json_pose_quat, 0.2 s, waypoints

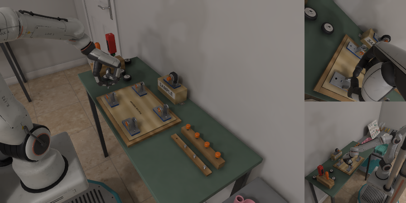R 431 208 97, -16 -19 -97, 98 -14 -14, 0, tips 25 53 155, 26 77 157, 9 64 89, -15 61 79, -31 59 72. Base. Camera 185 -621 665, 39 68 -62, 85 -52 -3
{"arm": {"position": [0.431, 0.208, 0.097], "rotation": [0.019, 0.744, 0.656, -0.127], "gripper": 0.000, "thumb": [0.025, 0.053, 0.155], "index": [0.026, 0.077, 0.157], "middle": [0.009, 0.064, 0.089], "ring": [-0.015, 0.061, 0.079], "little": [-0.031, 0.059, 0.072]}, "base": [0.000, 0.000, 0.000]}

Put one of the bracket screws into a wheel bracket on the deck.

{"arm": {"position": [0.428, 0.221, 0.073], "rotation": [0.007, 0.725, 0.679, -0.116], "thumb": [0.025, 0.059, 0.152], "index": [0.027, 0.071, 0.153], "little": [-0.030, 0.059, 0.073]}}
